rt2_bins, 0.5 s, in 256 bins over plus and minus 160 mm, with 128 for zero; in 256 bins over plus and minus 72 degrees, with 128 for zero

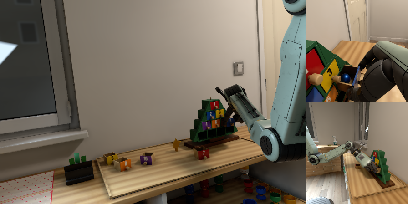R 153 -655 131, 34 -54 -77, -84 -54 0, 29, tips 19 23 148, 19 89 150, 8 54 76, -13 52 68. Base. Camera 372 508 391, 16 -98 -10, -98 -15 -10

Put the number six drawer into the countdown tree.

0 137 114 128 128 128 128 223 128 128 128 128 128 128 128 128 128 128 128 128 128 128 128
